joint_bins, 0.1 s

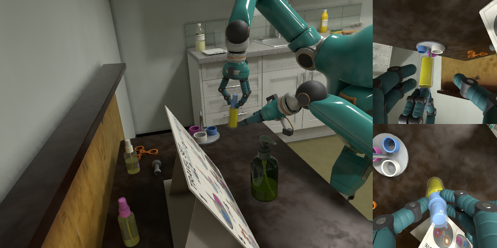R joints 5 147 22 116 -50 66 104, 421 -287 209, 0 -12 -99, -44 89 -11, 14, tips 0 -15 144, 12 15 145, -12 17 146. L joints 83 27 -45 108 -111 59 86, 436 -189 174, 4 -85 -53, 100 5 0, 52, tips 0 35 146, 12 -34 146, -12 -34 147. Torso joints 382. Base. Camera 1007 406 527, -45 -80 -39, -85 52 -11

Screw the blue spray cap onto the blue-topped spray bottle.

128 128 128 128 128 128 128 1 128 128 128 128 128 128 128 128 128 128 128 128 128 128 128 128 105 128 128 128 128 128 128 128 128 128 128 129 126 122
